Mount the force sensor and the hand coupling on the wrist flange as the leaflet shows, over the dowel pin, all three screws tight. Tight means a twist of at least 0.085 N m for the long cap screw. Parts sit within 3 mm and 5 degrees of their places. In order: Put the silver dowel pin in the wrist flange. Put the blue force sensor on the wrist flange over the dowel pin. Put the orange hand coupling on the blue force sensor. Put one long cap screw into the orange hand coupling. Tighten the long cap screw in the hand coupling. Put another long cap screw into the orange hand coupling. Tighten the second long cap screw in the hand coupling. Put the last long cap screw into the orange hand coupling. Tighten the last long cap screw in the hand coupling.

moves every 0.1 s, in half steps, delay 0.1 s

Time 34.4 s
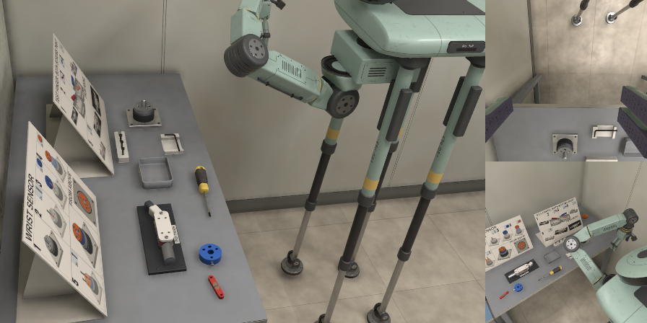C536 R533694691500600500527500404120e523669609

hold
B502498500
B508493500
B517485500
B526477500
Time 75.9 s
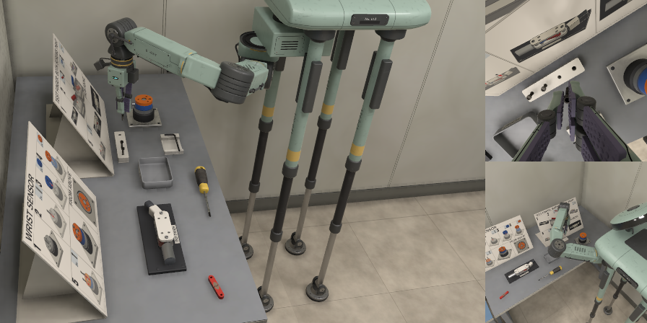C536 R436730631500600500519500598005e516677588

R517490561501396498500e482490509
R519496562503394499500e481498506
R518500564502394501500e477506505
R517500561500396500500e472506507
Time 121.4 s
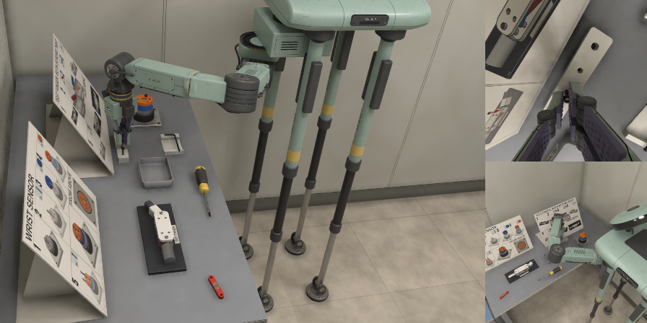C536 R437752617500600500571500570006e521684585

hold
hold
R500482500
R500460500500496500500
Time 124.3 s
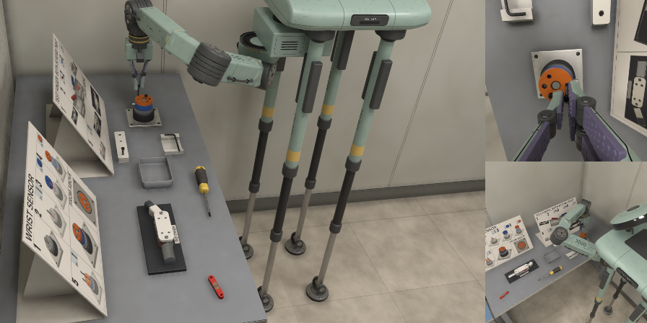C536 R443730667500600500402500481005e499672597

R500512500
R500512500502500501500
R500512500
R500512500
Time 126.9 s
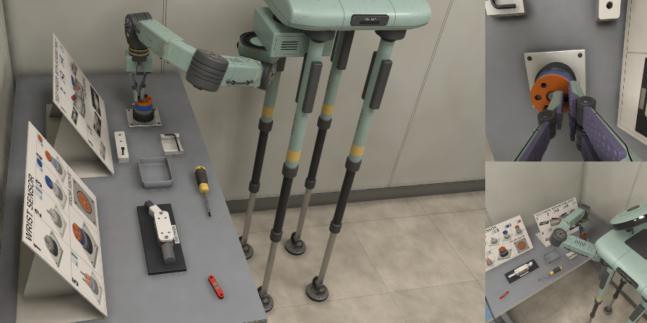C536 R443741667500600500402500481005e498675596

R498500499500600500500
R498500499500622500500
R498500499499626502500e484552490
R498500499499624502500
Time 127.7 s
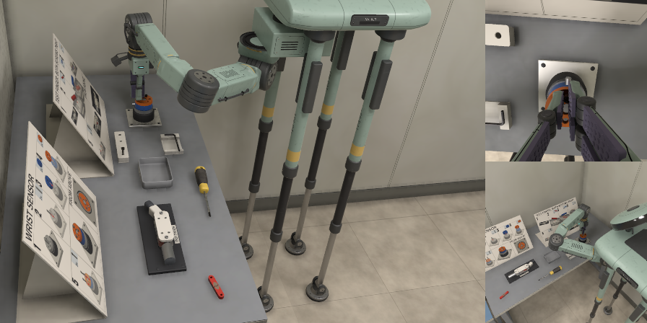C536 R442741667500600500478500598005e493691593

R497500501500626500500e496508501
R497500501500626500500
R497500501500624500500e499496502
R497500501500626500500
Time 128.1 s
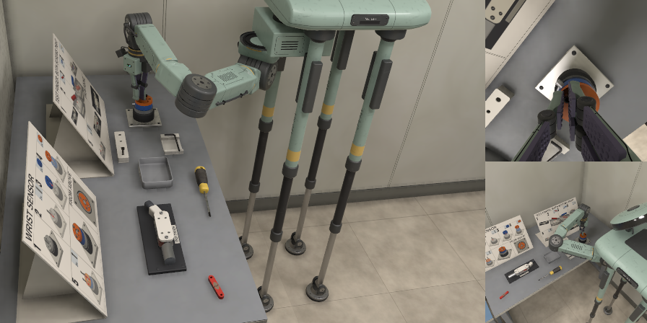C536 R442741667500600500563500578005e492694593

R497500501500624500500e499494502
R497500501500626500500e499494502
R499500502500624500500
R499500502500624500500e499496502
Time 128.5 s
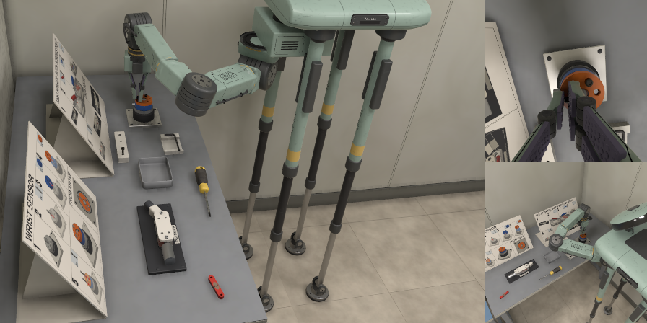C536 R442741667500600500600500500005e492693593

R499500502500624500500
R499500502500626500500e499496502
R499500502500626500500e499492504
R500500500500624500500
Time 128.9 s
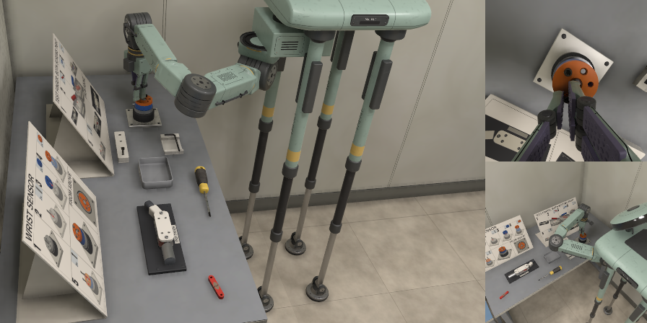C536 R442741668500600500564500423005e491694593

R500500500500626500500e502492501
R500500500500622500500
R500500500499622502500e495512502
R500500500500626500500
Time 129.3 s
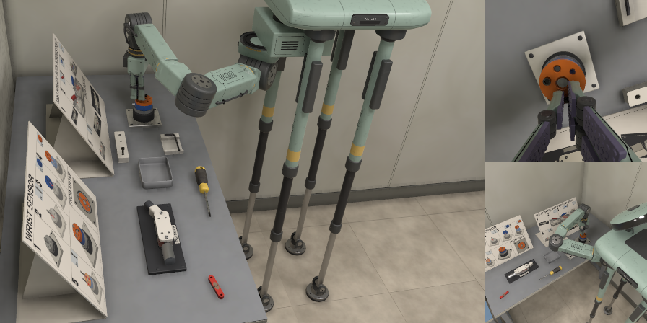C536 R442741668500600500481500402005e492694593

R500500500500618500500
R500500500499576502500
R500500500499528502500
hold
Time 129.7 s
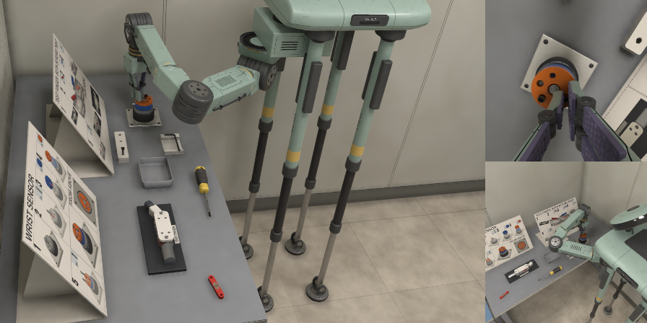C536 R443741668500600500425500434005e490700593

R498500499500500500500
hold
hold
R498490499500500500514
R498480499500500500507
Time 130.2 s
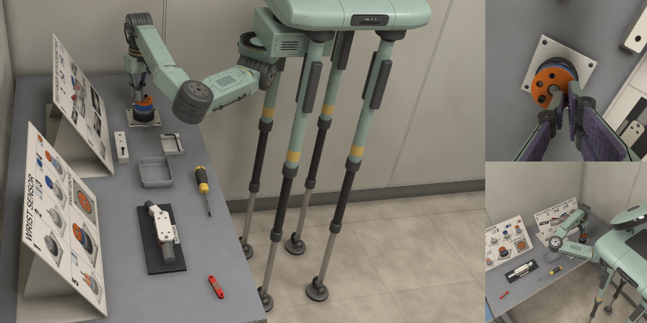C536 R443741668500600500424500435005e490700593

R496476499
R493476495499496502500
R498496499500476500500
R500506500500450500500
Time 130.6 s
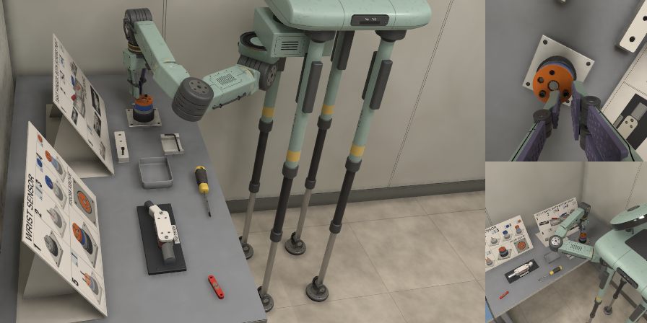C536 R442738667500600500425500433013e490698594

R502504501499420502500
R502500501499394502500
R500500500500382500500
R500500500500380500500
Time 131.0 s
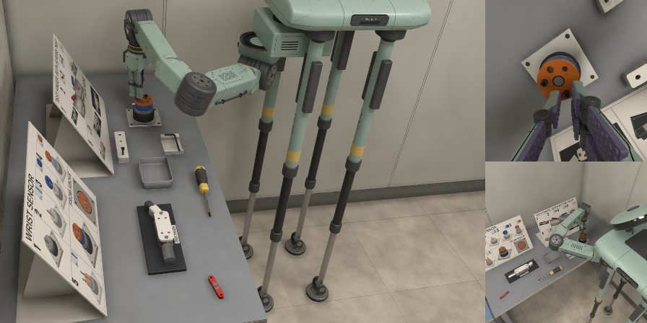C536 R442738667500600500478499403013e491693593

R500500500500378500500
R500500500502378501500e517452506
R500500500502376501500
R501500498500380500500
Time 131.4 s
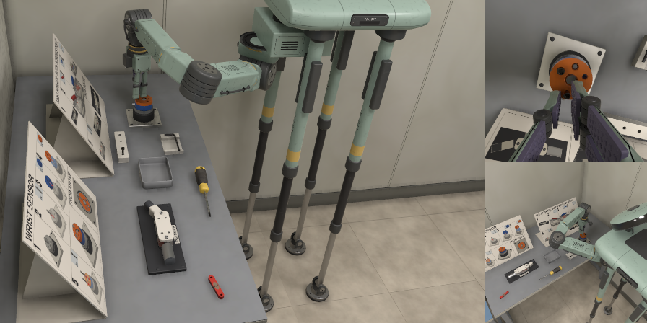C536 R442738667500600500560500420013e494684594

R500500500500380500500e506486502
R498500499500380500500
R498500499502376501500e501506498
R501498498500378500500e503498499
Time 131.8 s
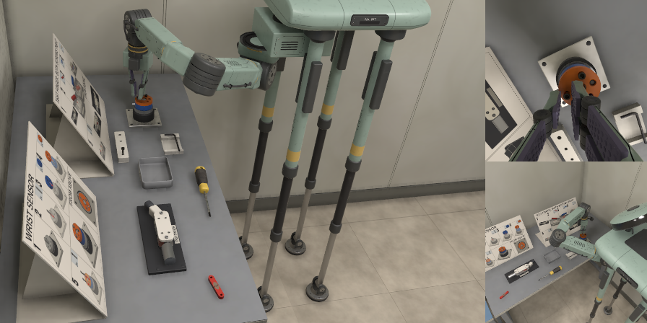C536 R442739667500600499600500494013e496679595

R502500501500380500500e497512497
R500500500500378500500e502494501
R500500500499380502500e501504498
R501500498499378502500e504494501
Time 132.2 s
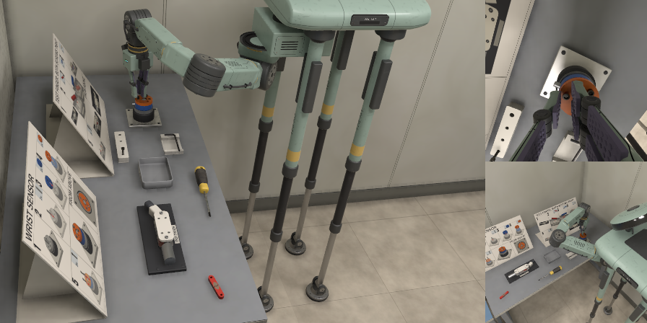C536 R442738667500600500570500572013e496679595

R500502500500378500500e499506497
R500500500500380500500e502494501
R500500500500380500500e498504499
R503500499500378500500e504494501
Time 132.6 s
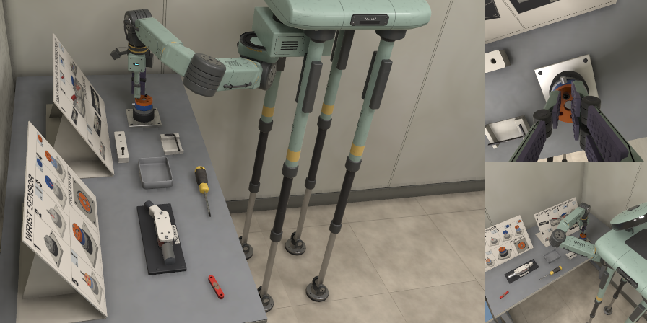C536 R442738667500600500490500600013e496679595

R500500500500378500500e499506497
R500500500500382500500e500498500
R502508501500404500500e498514495
R503514499500432500500e498518495
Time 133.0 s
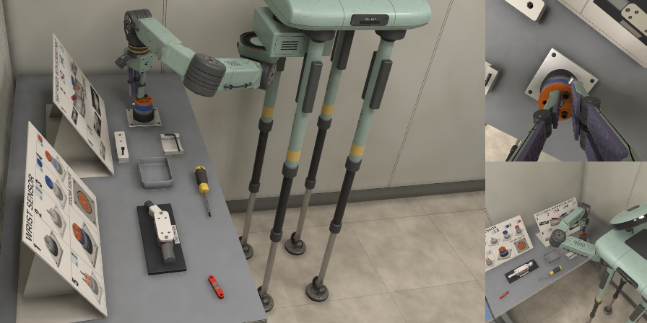C536 R442739667500600500419500559013e496679595

R502512501500462500500e497514497
hold
R500500500500498500500
hold
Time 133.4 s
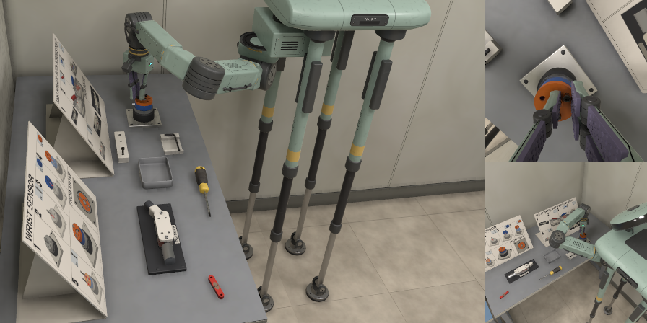C536 R443740667500600500408500538013e496681594

R500500500500500500494
hold
hold
hold
R500502500500508500500
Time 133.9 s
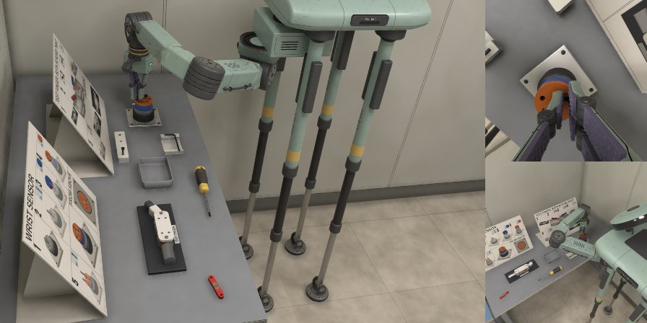C536 R443740667500600500408500538006e496681594

R500502500500548500500
R498502499500592500500
R499502497500616500500
R498502499500622500500
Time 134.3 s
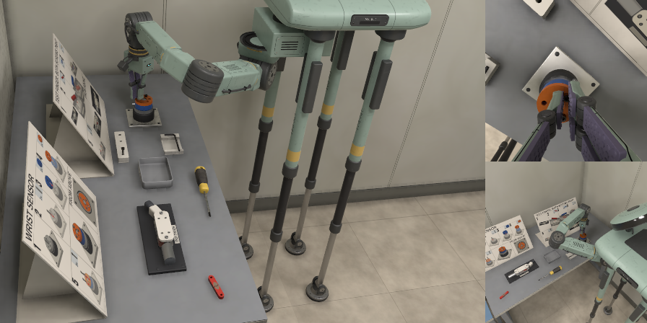C536 R443740667500600500424500565006e495684594

R498502499500624500500e485550495
R498502499500622500500
R498502499500620500500e496514499
R498502499500622500500e500502500
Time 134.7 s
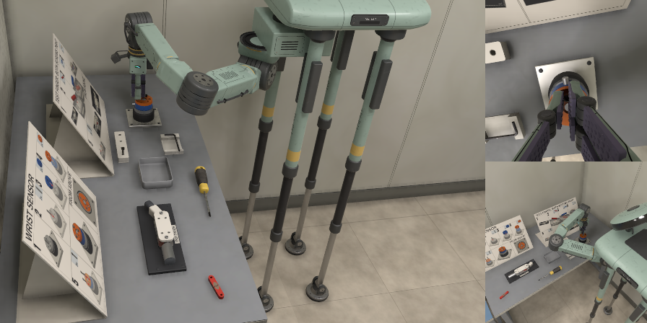C536 R442740667500600500501500600006e492693593

R498502499500620500500e499498502
R498502499500622500500e499498502
R499502502500622500500
R499502502500620500500e499496502
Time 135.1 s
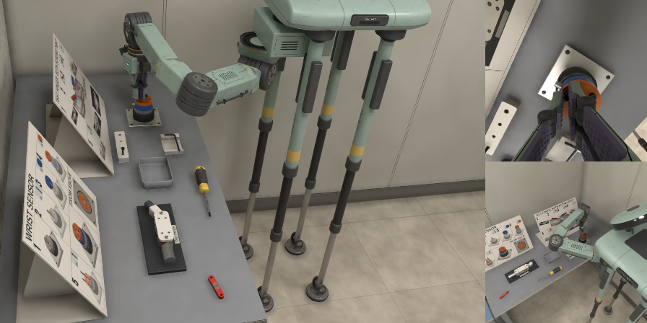C536 R442740667500600500577500564006e492693593

R499502502500622500500e499496502
R499502502500620500500e497502501
R499502502498622499500e497498501
R499502502500624500500
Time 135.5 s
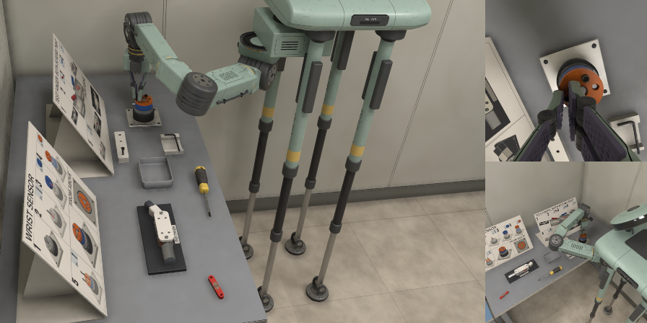C536 R442740667500600500599500484005e492693593

R502502501500620500500e502494501
R502502501500620500500e502494501
R502502501500620500500
R502502501500624500500e500502500
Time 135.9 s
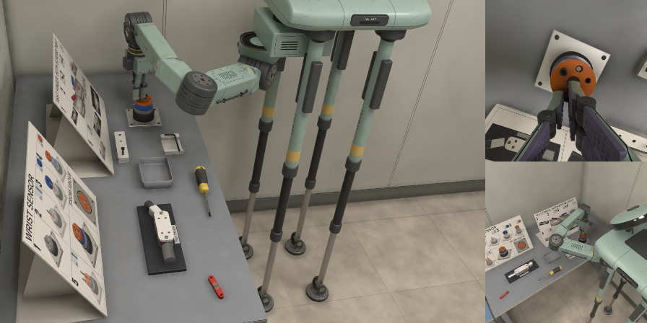C536 R442740668500600500552500414005e492692593

R502502501500622500500
R502502501498620499500e494516500
R503502499498620499500
R503502499500614500500
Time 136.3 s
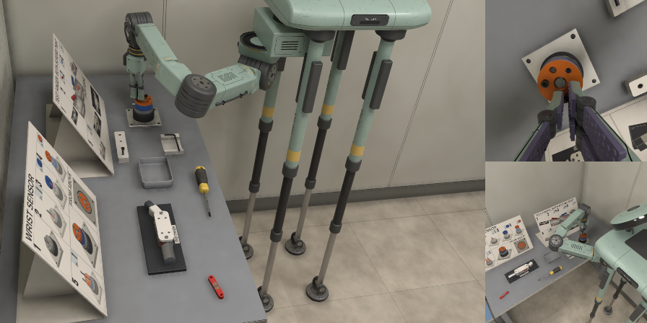C536 R442741668500600500467500405005e491695593

R501502498500574500500
R500502500500530500500
hold
hold
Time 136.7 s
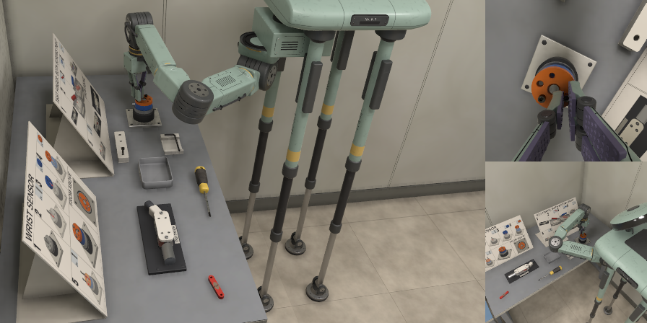C536 R443741667500600500423499436005e490700593

R500494500501500498507
R499486497500496500500
R499486497500476500500
R500492500500450500500
